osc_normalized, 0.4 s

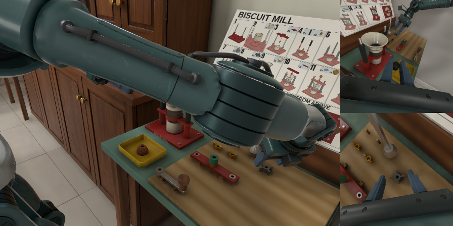R 533 -451 46, 30 38 -87, 78 -62 0, 54. L 386 -39 179, 28 -86 -42, -95 -32 1, 17. Base. Camera -46 -604 466, 66 59 -47, 68 -73 3

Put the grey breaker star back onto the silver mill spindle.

[-0.004, 0.008, -0.120, 0.000, 0.000, 0.000, 0.02, 0.000, 0.000, 0.000, 0.000, 0.000, 0.000, 1.00, 0.000, 0.000, 0.000]
